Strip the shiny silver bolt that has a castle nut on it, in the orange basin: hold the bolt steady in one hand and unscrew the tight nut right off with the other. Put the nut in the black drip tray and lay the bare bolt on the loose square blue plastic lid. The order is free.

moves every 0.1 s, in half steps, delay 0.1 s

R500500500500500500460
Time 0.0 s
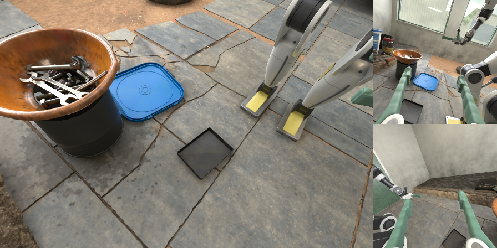C557 R525519394510507401402516491124e529435497 L590554319422507563562490578124e668467296

R484502496506504497460
R460504490515510492460
R432506484525518488500
R409506479533524486460
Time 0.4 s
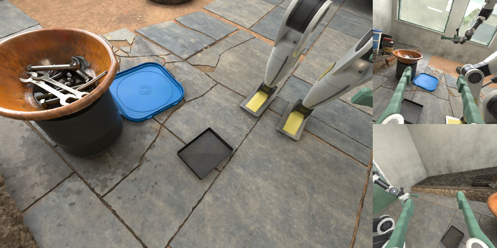C557 R517520392504516401402522500104e527432498 L590554319422507563562490578124e668467296

R397508476536528483460
R391508475536532483460
R391508478536534483460
R391508478535536485473
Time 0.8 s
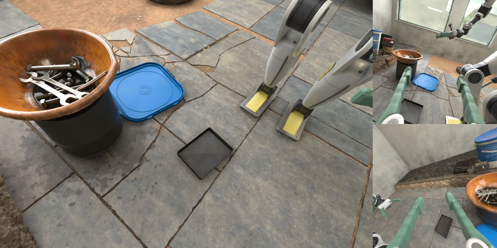C557 R495521387487542410409530528047e519425499 L590554319422507563562490578124e668467296

R391508478535538485500
R392508476533538486500
R391508478532538488500
R393508479532540488500
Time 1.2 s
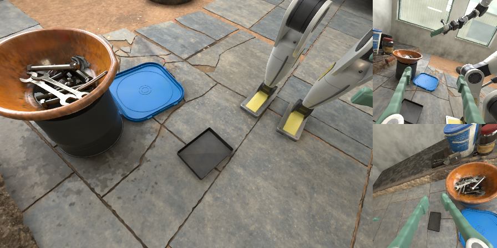C557 R472523382470564429424529558034e511425494 L590554319422507563562490578124e668467296

R392506481533542490500
R395506480531542494500e474548438
R395506480528542495500e495576425
R394506482528544495500e511598404
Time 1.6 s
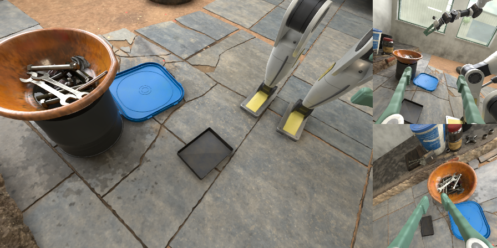C557 R449525377457578455447518583034e506435481 L590554319422507563562490578124e668467296

R394504482529544497500e518604378
R395504480528544499500e515596358
R399506480527544501500e494564354
R407508479526542503500e469524363
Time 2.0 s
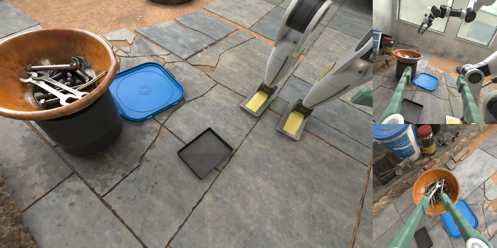C557 R427526373449585486477501597034e508454453 L590554319422507563562490578124e668467296

R416504482523538503500e459498382
R435502490518530505500
R457500495512520504500
R479500500
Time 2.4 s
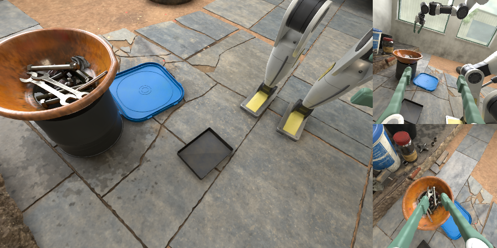C557 R412526370447584509499489599034e500452433 L590554319422507563562490578124e668467296

hold
R501502503
hold
hold
hold
